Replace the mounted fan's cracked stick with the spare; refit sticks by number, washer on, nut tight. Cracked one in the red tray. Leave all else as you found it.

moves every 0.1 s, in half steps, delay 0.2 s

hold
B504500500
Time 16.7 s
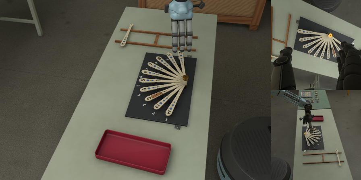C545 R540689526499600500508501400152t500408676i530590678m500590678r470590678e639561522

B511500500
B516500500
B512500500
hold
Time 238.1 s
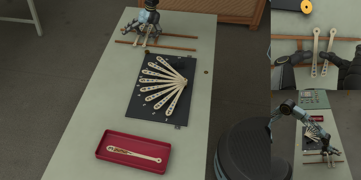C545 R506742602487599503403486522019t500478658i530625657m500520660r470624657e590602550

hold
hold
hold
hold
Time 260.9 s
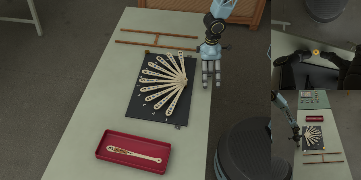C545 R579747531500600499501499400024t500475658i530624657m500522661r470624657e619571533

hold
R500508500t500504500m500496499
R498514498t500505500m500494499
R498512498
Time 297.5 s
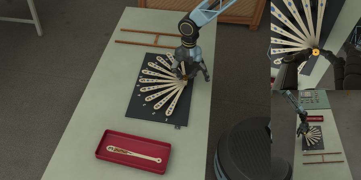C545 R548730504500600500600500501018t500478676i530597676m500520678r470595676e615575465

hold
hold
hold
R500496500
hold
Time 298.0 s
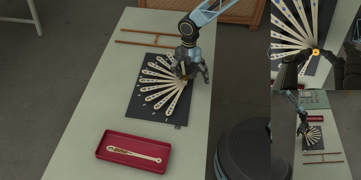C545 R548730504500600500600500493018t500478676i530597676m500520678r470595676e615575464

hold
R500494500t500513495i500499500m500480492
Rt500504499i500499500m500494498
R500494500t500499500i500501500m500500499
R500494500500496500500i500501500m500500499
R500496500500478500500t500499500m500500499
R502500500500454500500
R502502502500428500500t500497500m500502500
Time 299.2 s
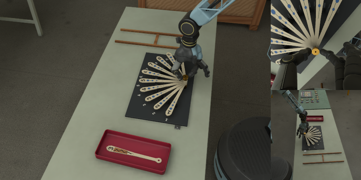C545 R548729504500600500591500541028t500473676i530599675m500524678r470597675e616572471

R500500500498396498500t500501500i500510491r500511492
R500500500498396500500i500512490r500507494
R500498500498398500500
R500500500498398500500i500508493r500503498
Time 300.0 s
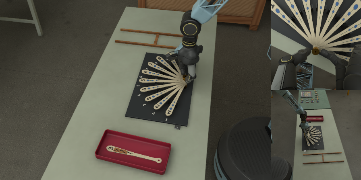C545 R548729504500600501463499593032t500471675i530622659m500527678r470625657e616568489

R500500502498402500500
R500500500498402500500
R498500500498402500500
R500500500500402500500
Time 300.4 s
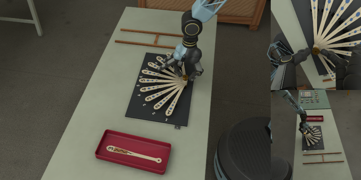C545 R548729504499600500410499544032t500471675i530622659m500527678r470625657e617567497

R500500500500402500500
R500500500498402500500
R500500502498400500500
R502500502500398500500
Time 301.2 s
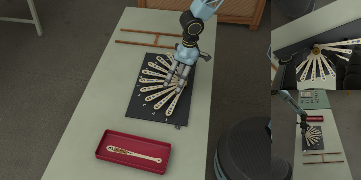C545 R548729504500600500447500415032t500471675i530622659m500527678r470625657e617568513

R500500500500398500500
R500500500498396500500
R500500502498396500500
R500500500498398500500
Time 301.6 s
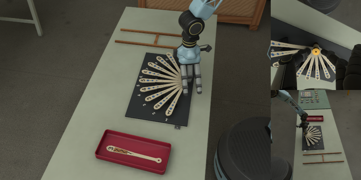C545 R548729504500600500520500402032t500471675i530622659m500527678r470625657e617569522

R500500500500398500500
R500502500500398500500
R502500500498402502500
R500500500498418502500
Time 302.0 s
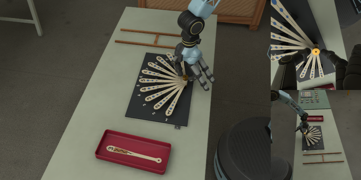C545 R548729504501600500582500443032t500471675i530622659m500527678r470625657e616572532

R500500500500440500500
R500500498500470500500
R500500500
R500498500500500500500
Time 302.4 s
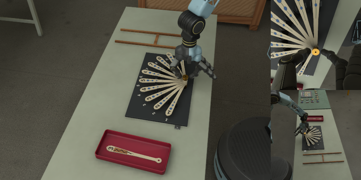C545 R548729504500600500600500500032t500471675i530622659m500527678r470625657e616575540

R500500500
hold
hold
hold
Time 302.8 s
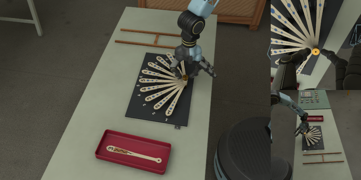C545 R548729504500600500600500504032t500471675i530622659m500527678r470625657e616575541

hold
hold
R500502500
hold
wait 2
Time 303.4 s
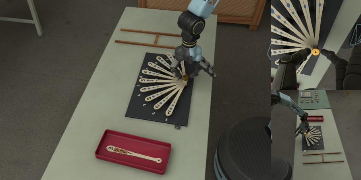C545 R548729504500600500600500504032t500471675i530622659m500527678r470625657e616575541

Rt500501500i500503497m500499500
Rt500504500m500496500
hold
Rt500504500i500503497m500496500
Rt500504500m500496500
Rt500499500m500496500
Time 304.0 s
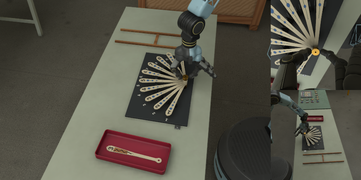C545 R548729504500600500600500504026t500474675i530621660m500524678r470625657e616575541

Rm500500501
Rt500507498i500502498m500490497r500497502
Rt500515495i500499501m500480491r500493506
Rt500519493i500495504m500473487r500493506
Ri500493505r500492506
Rt500518493i500492506m500473488r500492506
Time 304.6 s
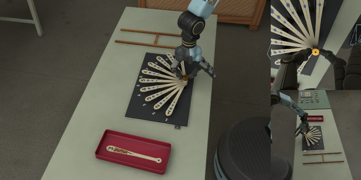C545 R548729504500600500600500504020t500476675i530619662m500520678r470621660e616575541

Ri500492505r500492506
Ri500492505r500492505
R500500500500504500500i500493504r500492505
R500500500500524500500i500493504r500492505
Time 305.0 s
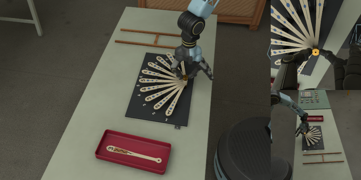C545 R548729504500600500600500504019t500477675i530611668m500519677r470612667e616575541

R500500498500548500500i500494503r500492504
R500500500500576500500i500495503
R500500500500594500500i500495502r500496502
R500500500502604500500r500495502
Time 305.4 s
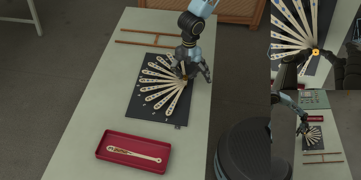C545 R548729504500600500599500486019t500477675i530602673m500519677r470602673e616574538

R500500500502604498500
R498500500500604498500i500498501
R498500500500604500500
R500500500502604500500
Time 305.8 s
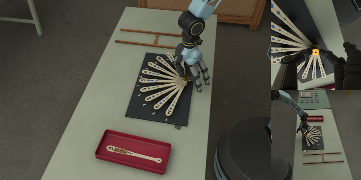C545 R548729504500600500565500424019t500477675i530597675m500519677r470595676e616571528

R500500500502604500500
R498500502502604500500
R500500502502604500500
R500500502502604500500
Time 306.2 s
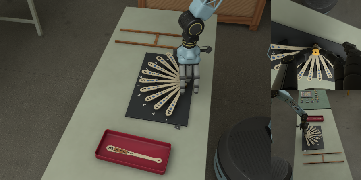C545 R548729504500600500495500400019t500478675i530595676m500520677r470594676e616569519

R500498502500604500500
R500500502500604500500
R500500502502602498500
R500498502502600498500
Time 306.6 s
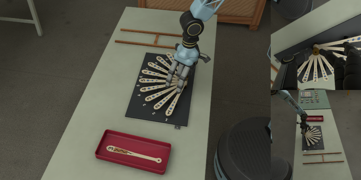C545 R548729504499600500427499432019t500478675i530595676m500520677r470594676e617568510

R500500502502598500500
R500500502502598500500
R500498502500600500500
R502498502500600500500
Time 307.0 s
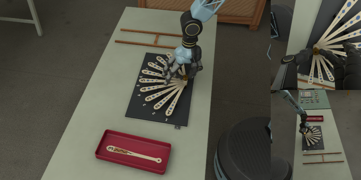C545 R548729504500600500400500499019t500478675i530595676m500520677r470594676e616568502

R502498502502598500500
R502500500502598500500
R502500500502600500500
R502498502500602500500
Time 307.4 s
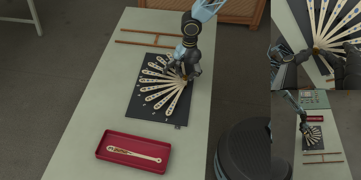C545 R548729504500600500425500566019t500477675i530595676m500519677r470594676e616568494

R500498500500604500500
R502500500500604500500
R502498500502604500500
R500498500502604500500
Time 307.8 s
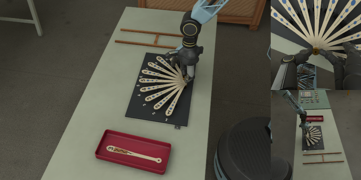C545 R548729504500600500490500599019t500477675i530595676m500519677r470594676e616569486

R500498500502604500500
R500498500500604500500
R500498500500604500500
R500498500500604500500
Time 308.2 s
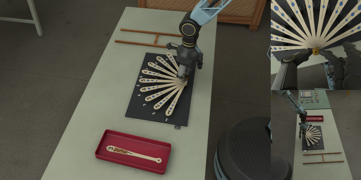C545 R548729504500600500562500579019t500477675i530595676m500519677r470594676e616571476

R500498500502598500500
R500498500502580500500
R500498500502556502500
R500498502500528502500
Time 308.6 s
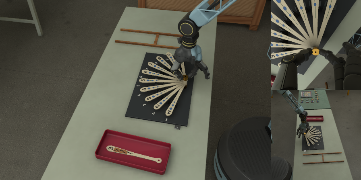C545 R548730504501600500599499515019t500478675i530595676m500519677r470594676e615574466

R500498500500508500500
hold
hold
R500496500t500512496m500482494
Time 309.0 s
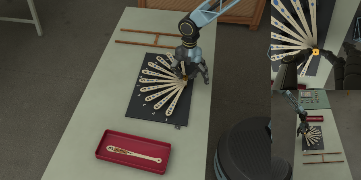C545 R549730503500600500599500489019t500477675i530595676m500519677r470594676e615576462

R500494500t500503499m500496499
Rt500499500m500500499
R500496500500496500500m500500499
R500498500500478500500t500499499m500500499
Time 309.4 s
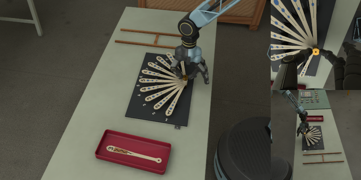C545 R548729503500600500599500489020t500477675i530595676m500520678r470594676e615576461

R500500500500454500500t500499500
R502500502500428500500t500497500m500502500
R502500502498410500500t500496500m500502500
R500500500498400498500m500502500
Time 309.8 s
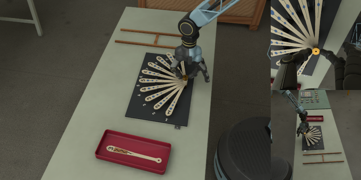C545 R548729503500600500600500506024t500475675i530595676m500522678r470594676e615575464

R500500500500398500500i500504498r500504498
R500500500500398500500i500516491m500502500r500515492
R502500500498398500500i500519489r500520489
R500500500498398498500i500519488r500519488
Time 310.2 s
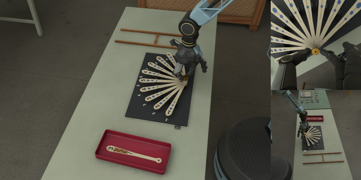C545 R548729504500600501572500569030t500472675i530596676m500525678r470595676e616571474

R500500500498398500500t500500501i500514490r500514490
R500500500498398500500i500509492r500510492
R500500502500398500500i500505495r500507495
R500500500500398500500i500504497
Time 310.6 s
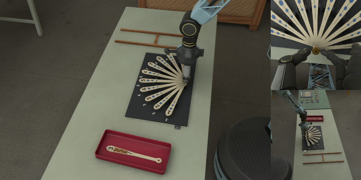C545 R548729503500600500506500600031t500471675i530619662m500526678r470618663e616569483

R500500500498400500500
R500498502498400498500
R500500502498398500500r500501499
R500500498498398500500
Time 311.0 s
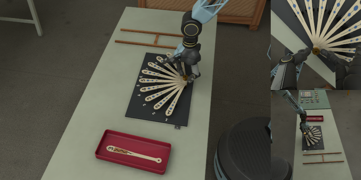C545 R548729504499600500436499577031t500471676i530625657m500526678r470624658e616568492

R500500500498398500500r500502498
R498500500500398500500
R500500500500400500500
R502500500498400500500
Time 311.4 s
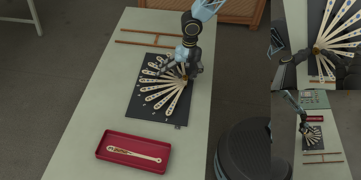C545 R548729504500600500401500512031t500471676i530625657m500526678r470623659e617567500

R502500502498398500500r500503497
R500500502498398500500
R500500500500398500500
R500502500500398500500
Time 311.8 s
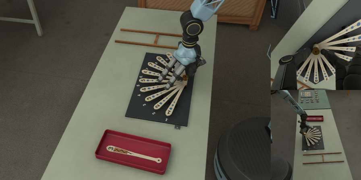C545 R548729504500600500419500442031t500471676i530625657m500526678r470623659e617568508

R500502500498398500500
R500500500498400500500
R500498500498400500500
R502500500500398500500
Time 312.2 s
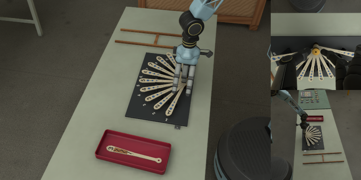C545 R548729504500600500481500402031t500471676i530625657m500526678r470622659e616569517

R500500500500398500500
R500500500498398500500
R500500500498400500500
R500500502498400502500
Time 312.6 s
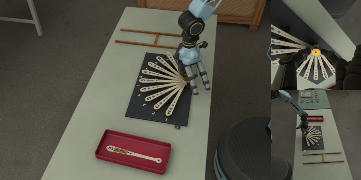C545 R548729504500600500553500415031t500471676i530625657m500526678r470622659e616570525

R500500500500408502500
R500500500500428500500
R500500500500454500500
R500500500500480500500
